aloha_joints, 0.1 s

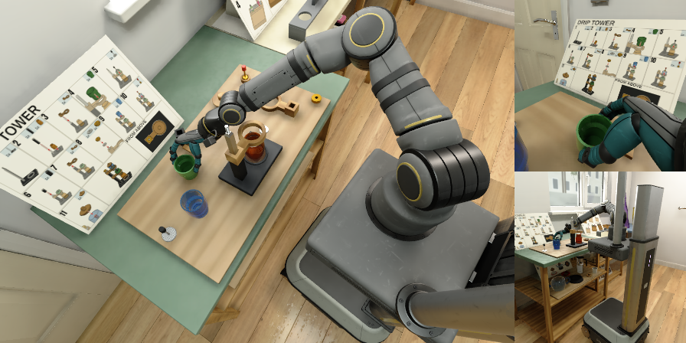R joints 37 72 59 97 -51 9 28, 549 206 818, -16 59 -79, 97 26 0, 53, tips 13 6 105, 18 72 106, 4 72 105. Torso joints 524. Base. Camera 137 320 1486, 33 -29 -90, -77 -64 -8
[0.647, 1.251, 1.036, 1.691, -0.894, 0.150, 0.492, 0.66, 0.013, 0.006, 0.105, 0.018, 0.072, 0.106, 0.004, 0.072, 0.105, 0.524, 0.000, 0.000, 0.000]

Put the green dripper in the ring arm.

[0.665, 1.232, 1.058, 1.703, -0.885, 0.169, 0.493, 0.46, 0.014, 0.025, 0.103, 0.018, 0.061, 0.105, 0.004, 0.066, 0.104, 0.524, 0.000, 0.000, 0.000]
